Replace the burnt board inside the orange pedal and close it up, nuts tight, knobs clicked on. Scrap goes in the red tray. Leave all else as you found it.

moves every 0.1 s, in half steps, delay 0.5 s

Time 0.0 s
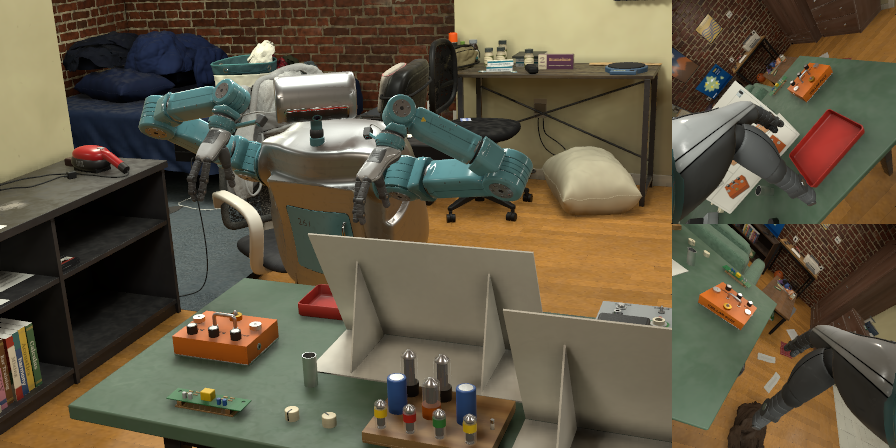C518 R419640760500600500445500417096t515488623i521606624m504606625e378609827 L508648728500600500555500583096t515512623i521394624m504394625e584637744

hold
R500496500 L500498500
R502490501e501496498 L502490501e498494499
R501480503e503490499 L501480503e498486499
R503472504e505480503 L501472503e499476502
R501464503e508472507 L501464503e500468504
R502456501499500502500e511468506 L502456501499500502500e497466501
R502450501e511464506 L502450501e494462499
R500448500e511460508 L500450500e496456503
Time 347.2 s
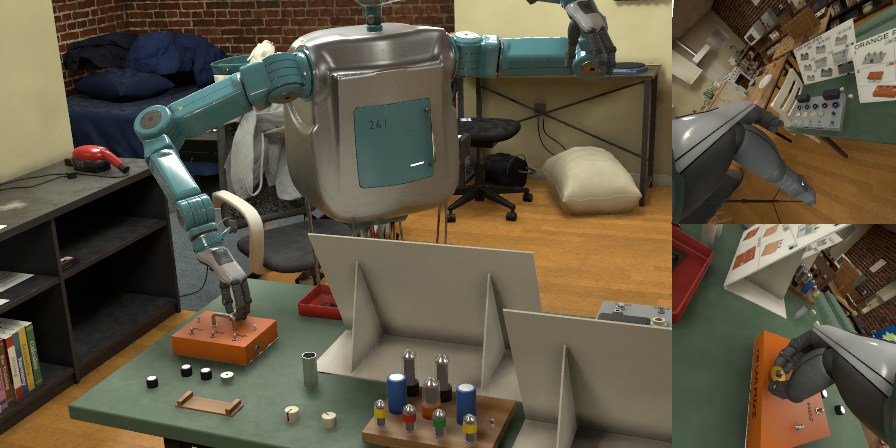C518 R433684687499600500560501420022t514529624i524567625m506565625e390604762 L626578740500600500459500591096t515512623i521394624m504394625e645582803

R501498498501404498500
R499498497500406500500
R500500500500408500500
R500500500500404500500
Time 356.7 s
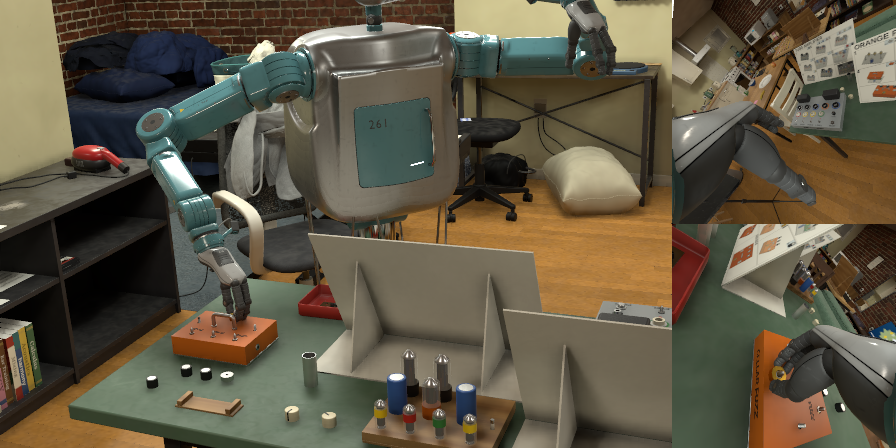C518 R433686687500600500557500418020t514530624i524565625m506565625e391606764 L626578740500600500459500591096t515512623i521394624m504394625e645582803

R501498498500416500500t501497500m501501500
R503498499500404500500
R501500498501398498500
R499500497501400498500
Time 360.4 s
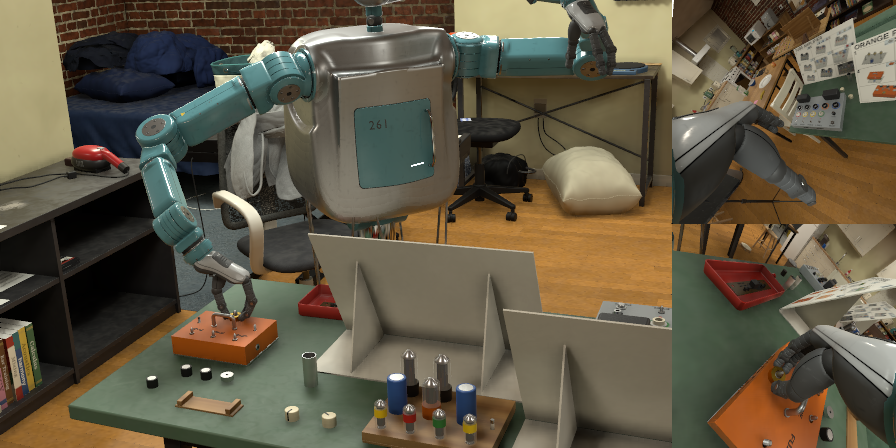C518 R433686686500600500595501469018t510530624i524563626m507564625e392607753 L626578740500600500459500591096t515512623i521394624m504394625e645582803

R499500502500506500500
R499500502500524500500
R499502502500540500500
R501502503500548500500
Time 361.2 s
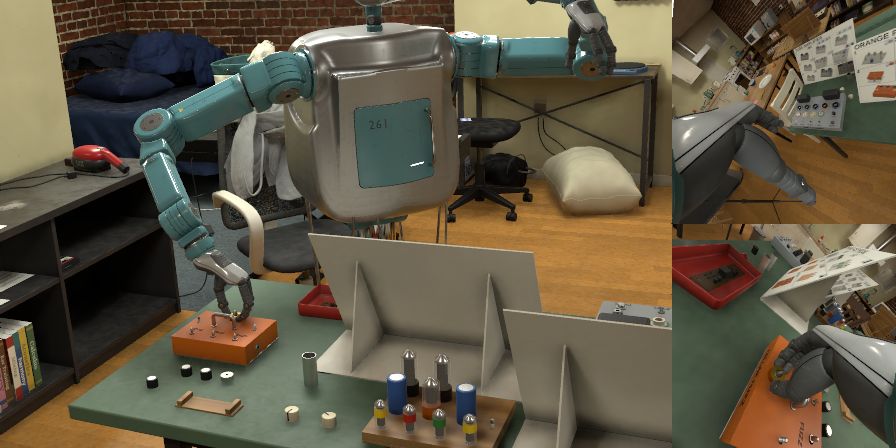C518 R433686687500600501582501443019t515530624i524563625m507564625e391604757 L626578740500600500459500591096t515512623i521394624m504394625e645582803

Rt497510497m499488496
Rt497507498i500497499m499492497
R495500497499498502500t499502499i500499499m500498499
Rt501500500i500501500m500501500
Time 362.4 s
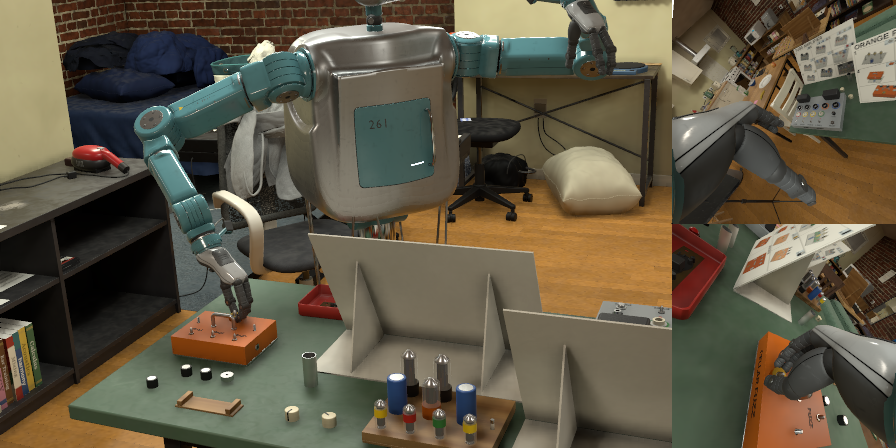C518 R433686687500600500565501424021t523531624i523565625m507568626e390605762 L626578740500600500459500591096t515512623i521394624m504394625e645582803

R503470499500462500500t498499500e504510493
R504476497500432500500i500500501e500494462
R504488497502414501500
R504496497502406501500
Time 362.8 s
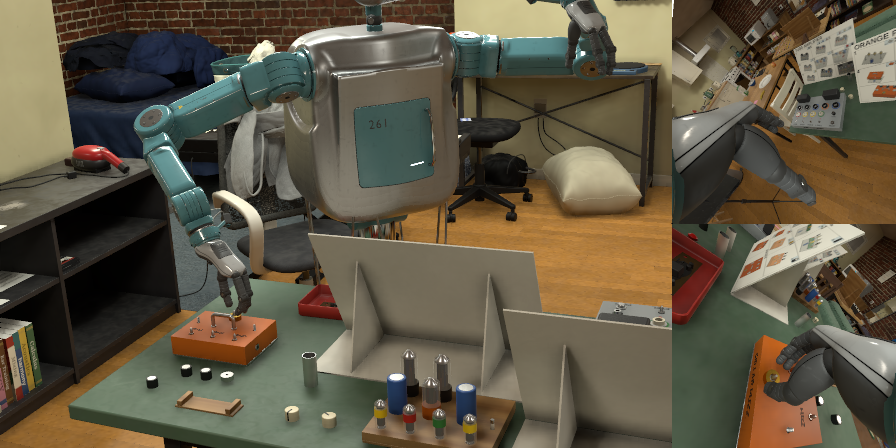C518 R433680687499600500565501424035t517522624i523572625m507572625e390606765 L626578740500600500459500591096t515512623i521394624m504394625e645582803

R505498498501404498500
R506498497501408498500
R502498496500416500500
R499500497500424500500
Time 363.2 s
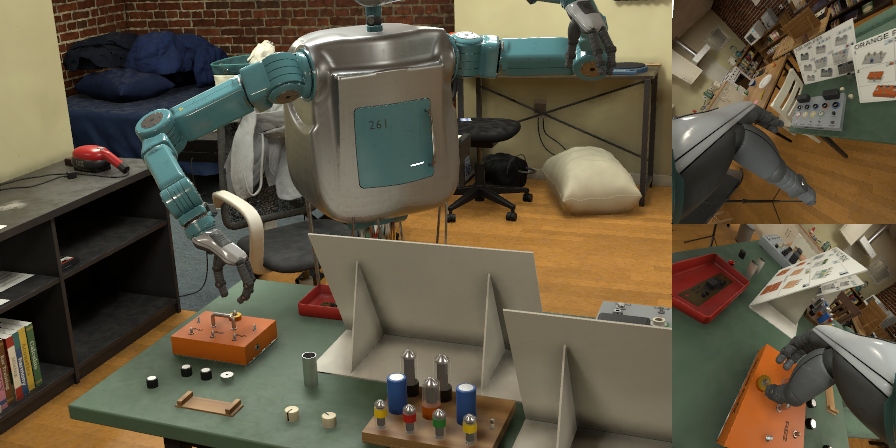C518 R434675687499600500587501450036t516522624i524572625m507572625e391607762 L626578740500600500459500591096t515512623i521394624m504394625e645582803

R503500499500422500500
R505500498500412500500
R506502497500414500500
R506506497501430503500
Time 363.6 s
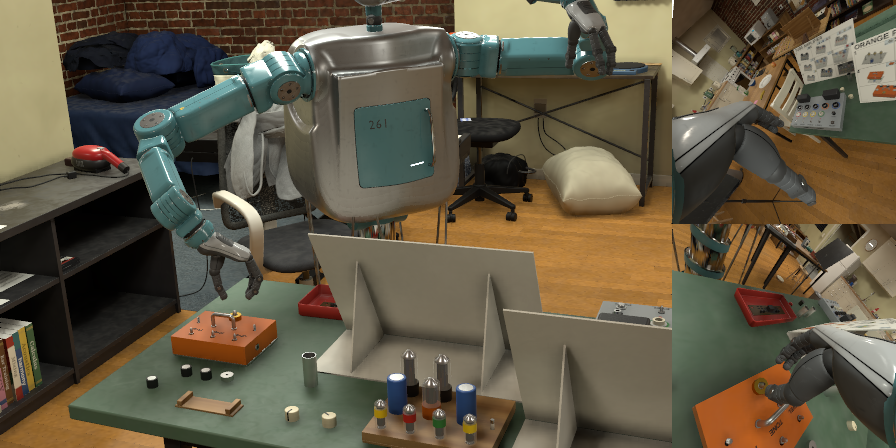C518 R435675686500600500597500524036t516521624i524572626m507572625e395603740 L626578740500600500459500591096t515512623i521394624m504394625e645582803

R503506499501452503500
R501504498500476500500
hold
hold
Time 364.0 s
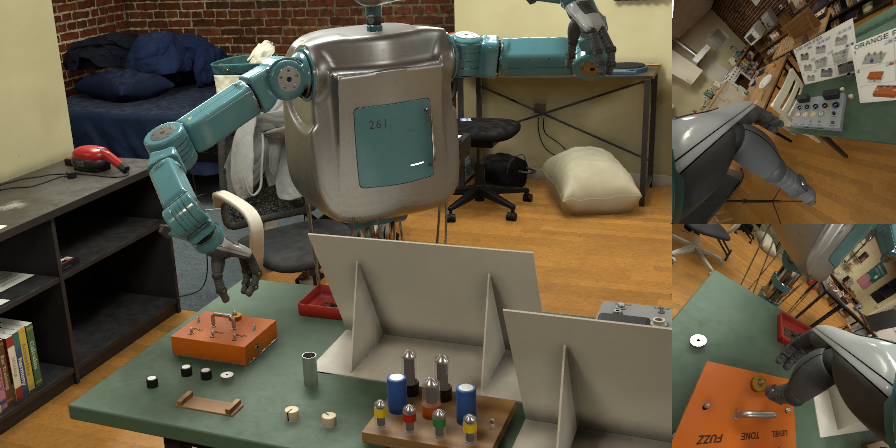C518 R436675686500600500565500576036t516521624i524572626m507572625e404610729 L626578740500600500459500591096t515512623i521394624m504394625e645582803

R502500501
hold
hold
hold
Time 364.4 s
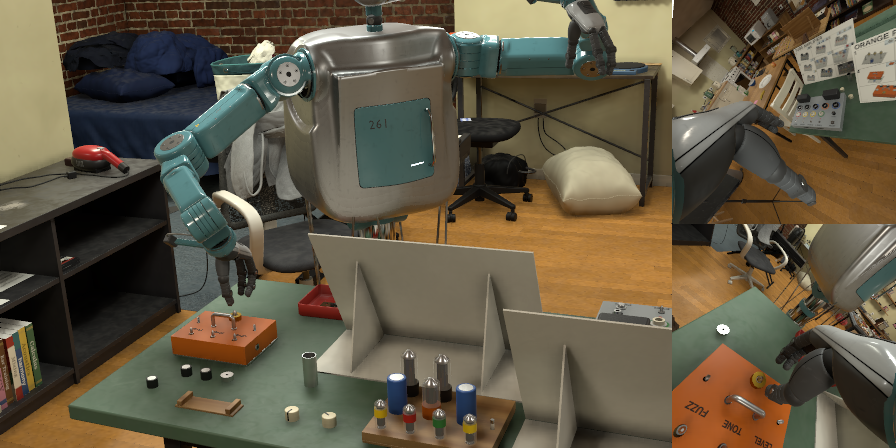C518 R436676686500600501547499588036t516521624i524572626m507572625e408613726 L626578740500600500459500591096t515512623i521394624m504394625e645582803

R492516502t500501500i500499500m500499500
R486534504
R488538505
R492532502
R496528500
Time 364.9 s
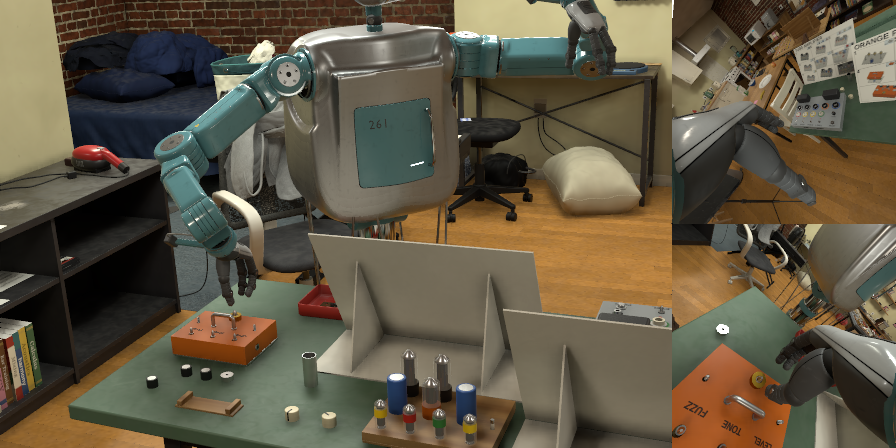C518 R436676686500600500547500588036t516521624i524572626m507572625e408613726 L626578740500600500459500591096t515512623i521394624m504394625e645582803

R500524500
R500514500499500502500
R500506500t499500500
hold
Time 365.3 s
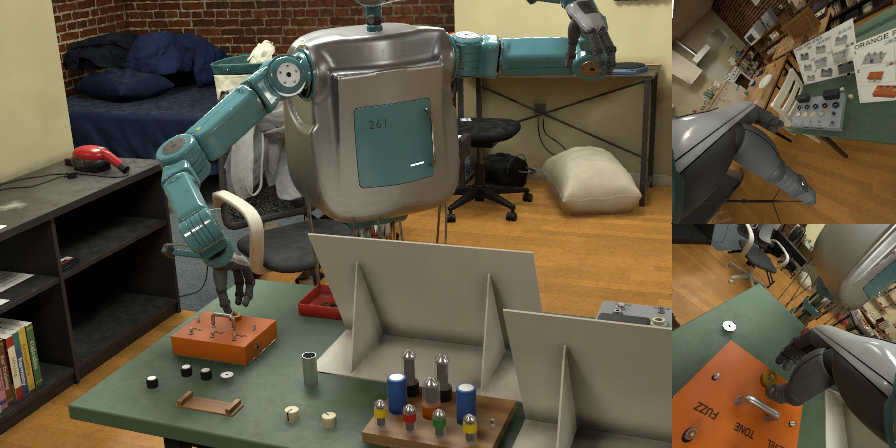C518 R434682686500600501547499588034t516522624i524571626m507571625e408614727 L626578740500600500459500591096t515512623i521394624m504394625e645582803

hold
R500500500500502500500t499502500i500496500m500497500
Rt500505500i500494500m500495500
R500500500501504498500i500493500m500495500
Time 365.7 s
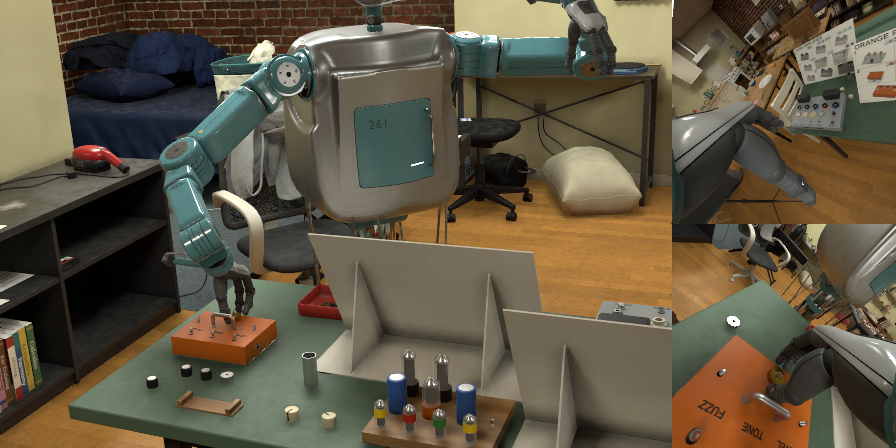C518 R433686687499600500547500588033t516523624i524571626m507571625e410617727 L626578740500600500459500591096t515512623i521394624m504394625e645582803

Rt500505500i500494500m500499500
R499502497500504500500t500503499i500498499m500497498
R501502498500510500500t501508498i499497499m499494498
R500502500500528500500t501514496i499495498m499490497
R500500500500546500500t501515496i499494498
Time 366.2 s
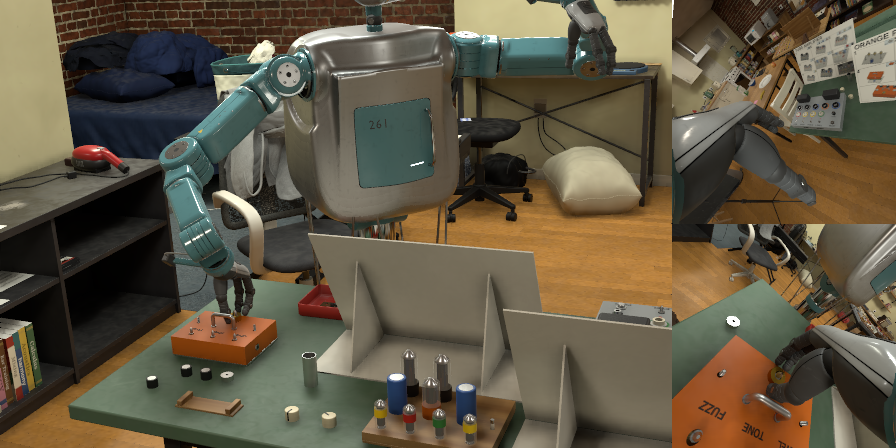C518 R434686687499600500548500588028t515525624i524567626m507570626e410616727 L626578740500600500459500591096t515512623i521394624m504394625e645582803

R498500499500556500500t502515496i499494498m499488496
R499500497498554499500t505515496i499496499m499486495
R502500496497536501500m498486495
Rt506514497i500496499
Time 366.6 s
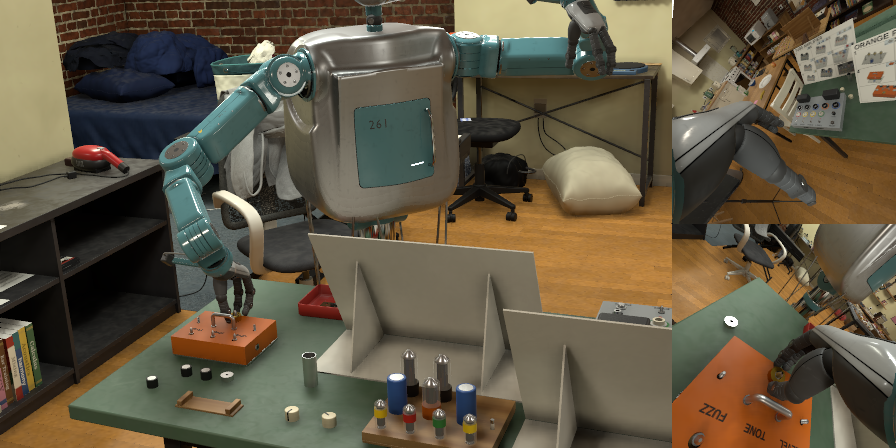C518 R434686686500600500552500586025t515527624i524563625m507570626e409616727 L626578740500600500459500591096t515512623i521394624m504394625e645582803

hold
hold
R501500494498524499500e487488511
R501500494498544499500
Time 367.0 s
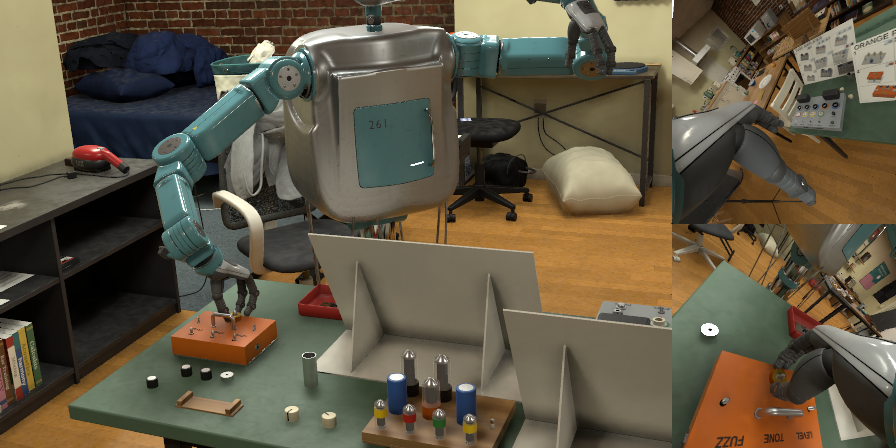C518 R433686687500600501578500562024t511528624i523560624m508574627e405615733 L626578740500600500459500591096t515512623i521394624m504394625e645582803

R500500496497552501500
R500500496497548501500
R499500493497532501500
Ri499500500
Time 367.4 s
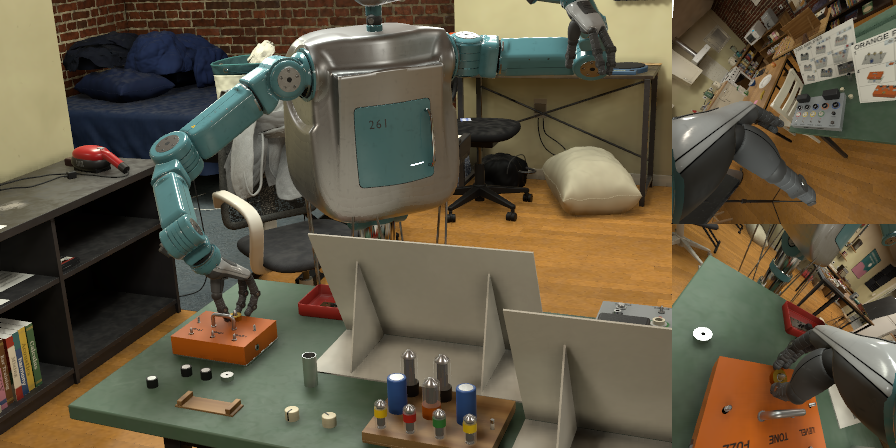C518 R433686687499600501582500557024t510528624i524559624m509574627e403614734 L626578740500600500459500591096t515512623i521394624m504394625e645582803

hold
hold
R498500492497502501500
R497500494
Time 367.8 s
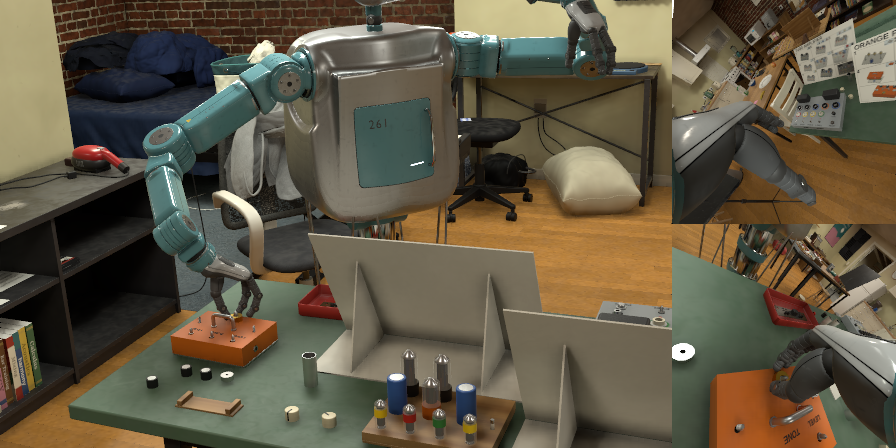C518 R433686688499600501595500530021t514530624i523556623m508576627e399611739 L626578740500600500459500591096t515512623i521394624m504394625e645582803

Rm499488496
hold
Rt499502499
Rt498497500i501504500m499492497
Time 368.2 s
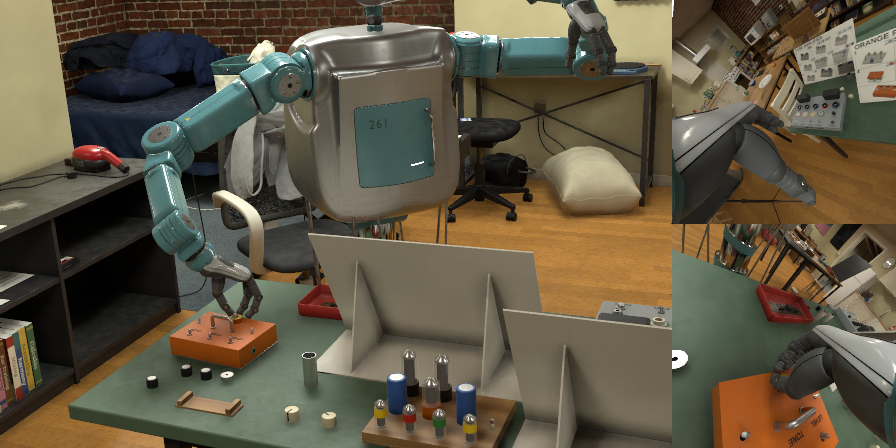C518 R434686687500600501597500525010t518539622i522556623m507571626e398610740 L626578740500600500459500591096t515512623i521394624m504394625e645582803

Rt498489502i501510501m499498498
Rt498483503i501514502m499501499
R497498494t498484503i501512502m499502499
R498492495
R499488497t500496500m499499499
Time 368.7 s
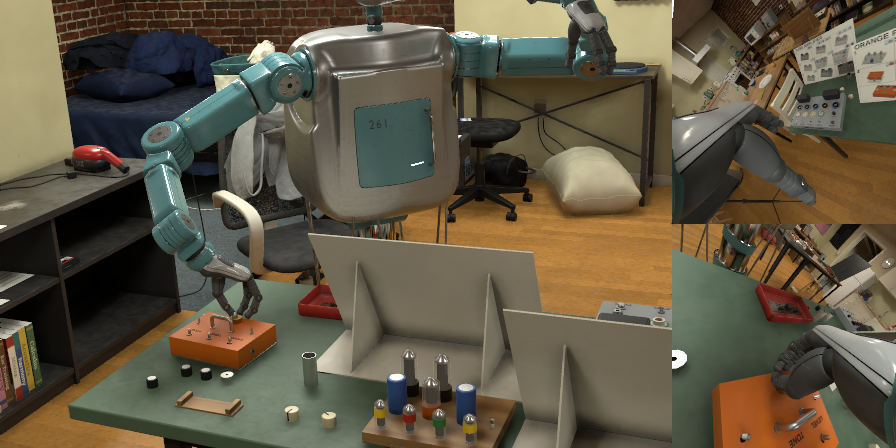C518 R434686687500600501597500524009t518539621i522557623m507570626e398610740 L626578740500600500459500591096t515512623i521394624m504394625e645582803

R500480500m500499500
R500472500
R500468500
R500466500500494500500
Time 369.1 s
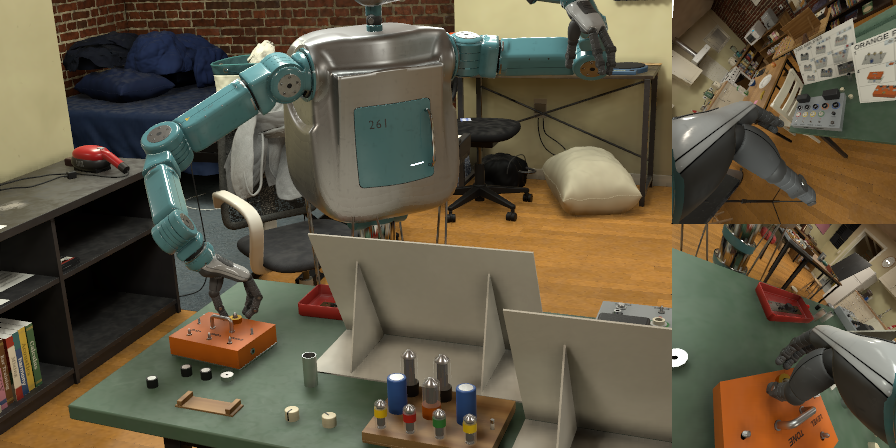C518 R433686687500600501597500524034t515523624i524571625m507573626e398610740 L626578740500600500459500591096t515512623i521394624m504394625e645582803

R503470499500468500500
R506476497500436500500
R509486496503416499500
R510496494502412501500
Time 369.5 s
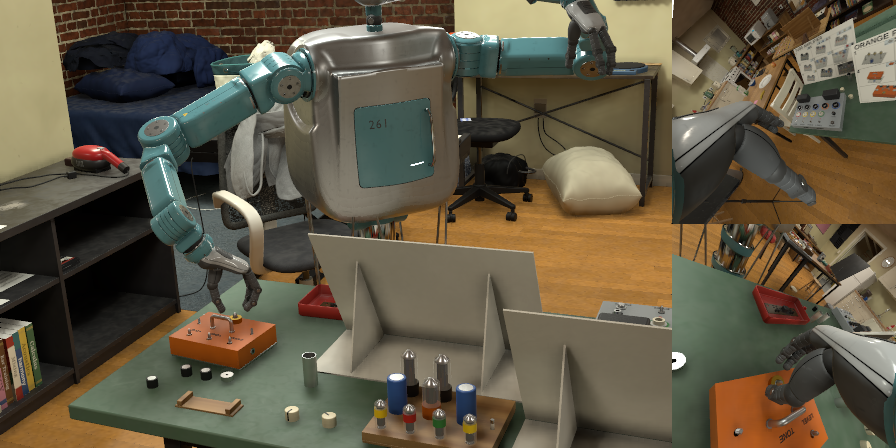C518 R433680686499600500597501524036t515521624i524572626m506572625e396605740 L626578740500600500459500591096t515512623i521394624m504394625e645582803

R507502495502424501500
R505506498502442501500
R503506499500468500500
hold
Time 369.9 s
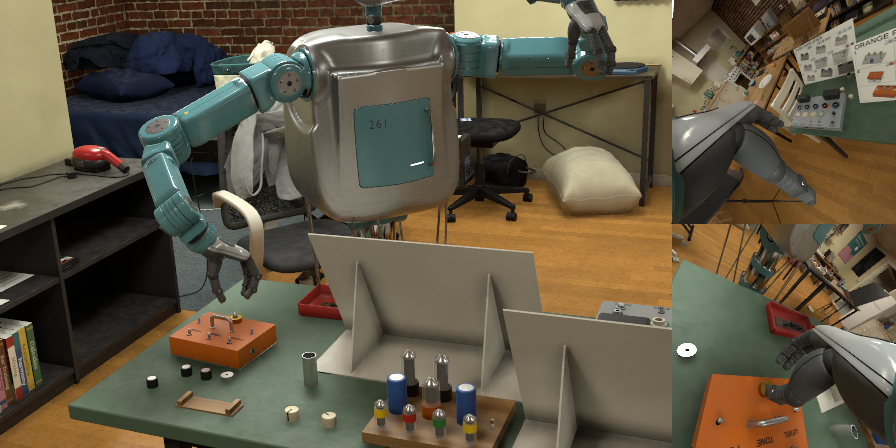C518 R434675686500600500580500560036t515521624i524572626m506572625e400608733 L626578740500600500459500591096t515512623i521394624m504394625e645582803

R500500500
hold
hold
hold
